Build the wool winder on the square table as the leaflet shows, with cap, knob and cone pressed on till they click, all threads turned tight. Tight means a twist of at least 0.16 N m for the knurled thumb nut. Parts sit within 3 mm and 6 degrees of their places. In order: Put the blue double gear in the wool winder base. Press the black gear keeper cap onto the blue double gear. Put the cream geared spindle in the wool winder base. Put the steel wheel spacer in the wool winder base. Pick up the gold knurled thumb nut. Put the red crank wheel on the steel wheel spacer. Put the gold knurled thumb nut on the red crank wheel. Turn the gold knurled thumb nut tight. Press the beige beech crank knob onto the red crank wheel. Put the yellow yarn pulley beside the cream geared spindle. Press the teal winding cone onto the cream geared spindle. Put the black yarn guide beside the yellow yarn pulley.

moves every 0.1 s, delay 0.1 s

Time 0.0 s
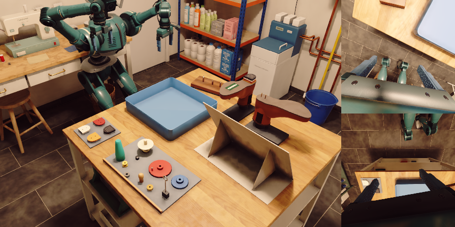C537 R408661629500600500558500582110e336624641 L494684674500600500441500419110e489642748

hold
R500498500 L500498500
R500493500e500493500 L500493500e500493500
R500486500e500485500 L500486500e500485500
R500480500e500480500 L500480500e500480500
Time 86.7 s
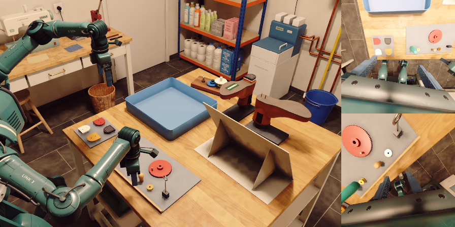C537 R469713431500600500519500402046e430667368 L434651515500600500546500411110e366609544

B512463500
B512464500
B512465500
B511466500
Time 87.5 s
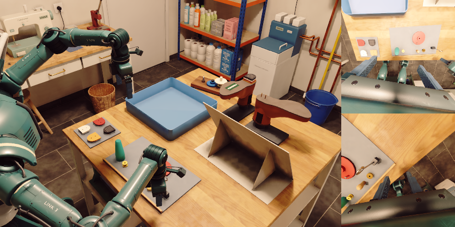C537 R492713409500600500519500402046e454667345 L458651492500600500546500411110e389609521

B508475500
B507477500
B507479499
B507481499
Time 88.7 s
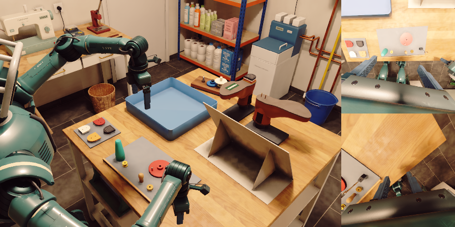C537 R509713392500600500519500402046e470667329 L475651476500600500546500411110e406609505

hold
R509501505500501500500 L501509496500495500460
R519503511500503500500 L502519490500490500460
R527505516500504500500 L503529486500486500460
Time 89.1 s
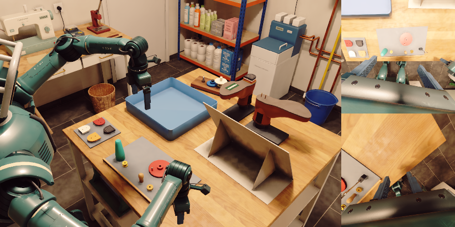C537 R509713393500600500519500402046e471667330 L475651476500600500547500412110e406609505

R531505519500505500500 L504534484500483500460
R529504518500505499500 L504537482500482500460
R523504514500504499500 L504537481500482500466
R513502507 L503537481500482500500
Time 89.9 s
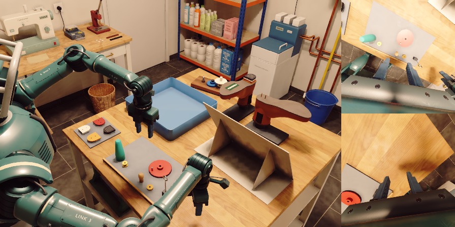C537 R526716402500600500510500400046e477668346 L478683460500600501586501449046e414618500

L504537482500482499500
L504537482500482499500
L504537481500481500500
L504537482500481500500
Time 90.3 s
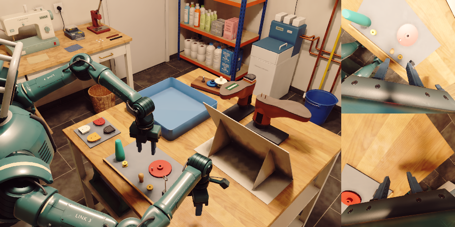C537 R526716403500600500510500400046e477668346 L479699452500600501597500475046e420625494

L504537482500482499500
L503539484500483499500
L503540486500486500500e508521483
L502533491500492500500
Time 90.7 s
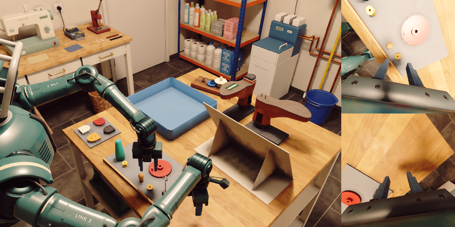C537 R526716403500600500510500400046e477668346 L481716444500600500600500503046e425634487

L501524496500496499500
L500513500e501510501
L500504501500500500500e500506502
hold
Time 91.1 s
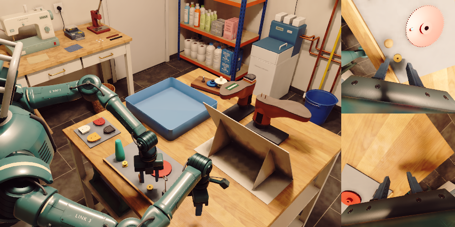C537 R526716403500600500510500400046e477668346 L481727441500600500599500511046e427641483

hold
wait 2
R501500500
hold
hold
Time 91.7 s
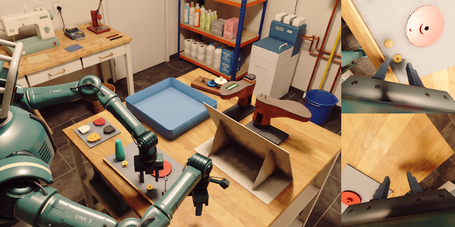C537 R526716402500600500510500400046e477668346 L481727441500600500599500511046e426641483

hold
L499509499
L499518499e500515501
L499522499e500521502
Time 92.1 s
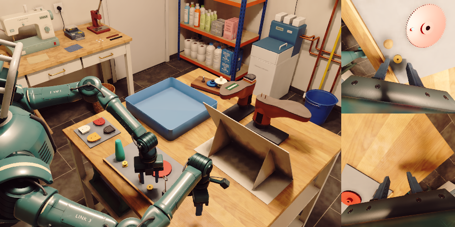C537 R526716403500600500510500400046e477668346 L481730441500600500599500511046e427642483

L499521499500500499500
L500517500
R500500500 L500512500
L500506500
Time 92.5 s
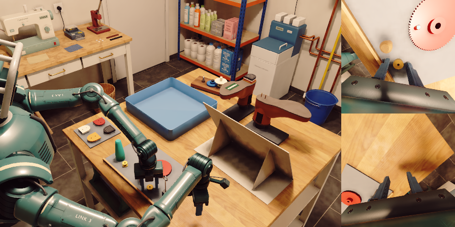C537 R526716403500600500510500400046e477668346 L481738441501600500599499511046e427650483

hold
hold
L500500500500500500460
L500500500500500500460
L500500500500500500460
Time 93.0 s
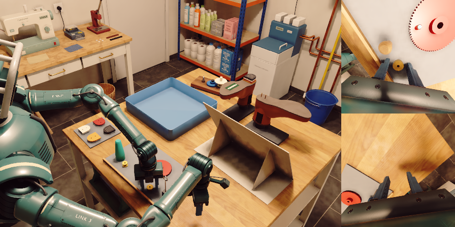C537 R526716403500600500510500400046e477668346 L481739441501600500599499511041e427651483

L500499500500500500463
hold
L500500500
hold
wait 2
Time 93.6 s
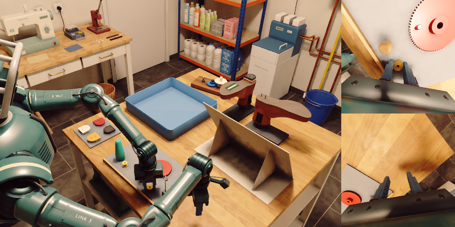C537 R526716403500600500510500400046e477668346 L481739441501600500599499511025e427650483

L500488500
R500500502 L499475500
R500501513500502500500 L497466504500499500500
R501503526500503500500 L492463509500498501500
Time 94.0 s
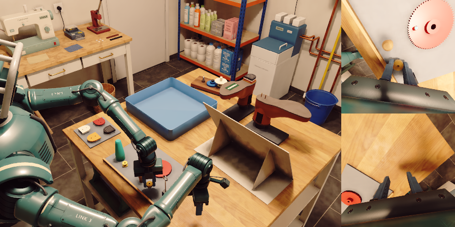C537 R526716403500600500509500400046e477668346 L480732441501600500599499511025e427647484

R500505539500505500500 L483468519499496501500
R497506548500506500500 L475475528499494500500
R493506552500506500500 L471480534500493500500
R489506552500507499500 L469482535500492501500
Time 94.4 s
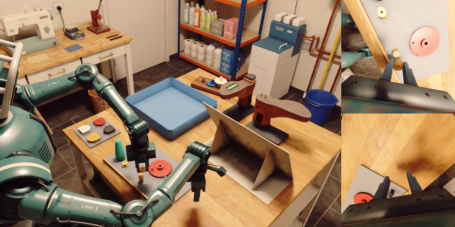C537 R526718422500600500502500400046e479669360 L472718451501600500598499518025e422635496

R484507550500507499500 L468483535500492501500
R480506548500507500500 L468483536500492501500e470478533
R475506546501507500500 L468483536500492501500
R471507543501507499500 L469484536500492501500
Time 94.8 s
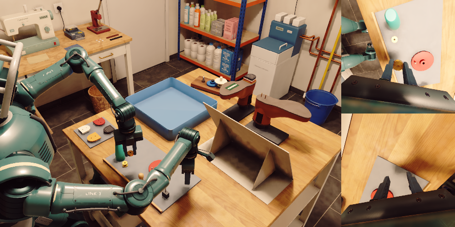C537 R518721443500600500491500400046e478670379 L459711467501600500596499530025e410625512

R466507540500507499500 L468488536500492501500
R463506537500507500500 L467492537500492500500
R461506532500507500500 L467495537500492500500e460494525
R462506527500506500500 L468498536500492501500e461496522
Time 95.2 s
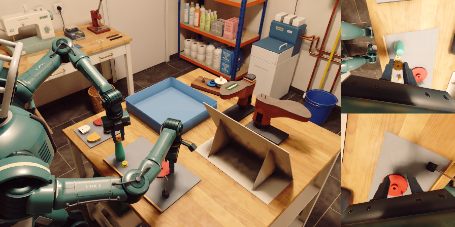C537 R503724460500600500480500402046e474672391 L445706483501600500591499541025e393620525

R470504520501504500500 L474500530500493501500e466503519
R479503513501503500500 L480501523500495501500e472512517
R489502506 L489501513e483511511
L497500504501499500500e495505504
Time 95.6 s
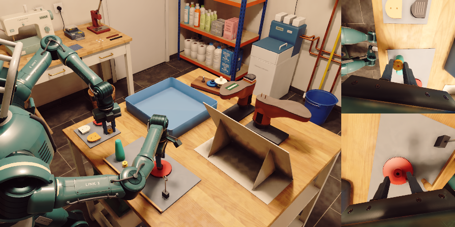C537 R491726468501600500474501403046e470675396 L434706495500600499587500549025e378621534

Le501501500
hold
R500501500
R500507501500498501500
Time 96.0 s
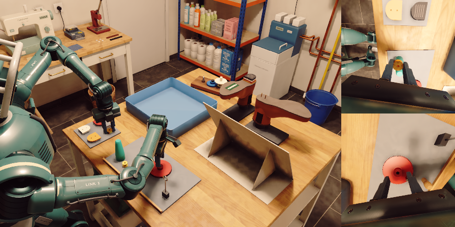C537 R491726468500600501474501403046e470675396 L434706495500600500587499549025e376623535

R499515501500497501500 L500500500
R499518501
R500517501500499500500
R500514500
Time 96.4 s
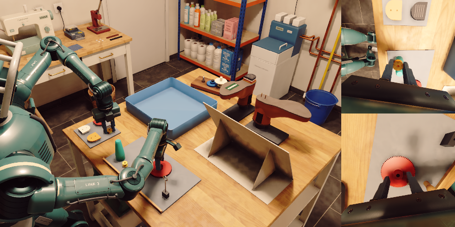C537 R491732469499600501477500403046e469677397 L434706495500600500587499549025e376623535

R499510500
R500505500
hold
hold
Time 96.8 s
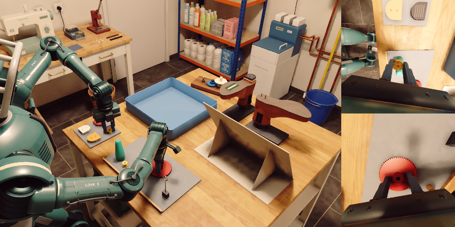C537 R491736469499600500477500403046e468678397 L434706495500600500587499549025e376623535

R500500500500500500460
R500500500500500500460
R500500500500500500460
hold
hold
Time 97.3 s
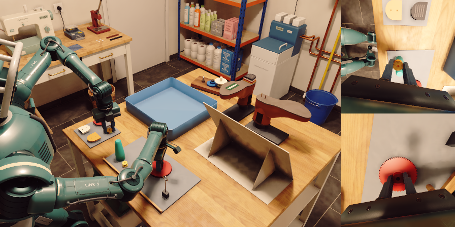C537 R491736469499600500477500403027e468678397 L434706495500600500587499549025e376623535

hold
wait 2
R500488500
R501475501500501500500
R503462505500504500500
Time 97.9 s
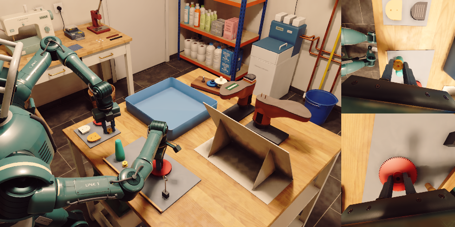C537 R491732469500600501477500403027e468678397 L434706495500600500587500549025e376623535

R504456508500506500500
R505452512500509500500
R505454513499510500500
R505461512499509500500
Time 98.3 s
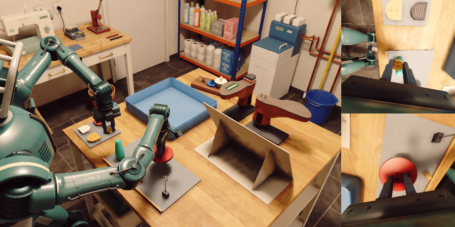C537 R493713473499600500467500406027e470669401 L434706495500600500587499549025e376623535

R504470509500507500500
R503484505
R501495501500501500500
R500500500
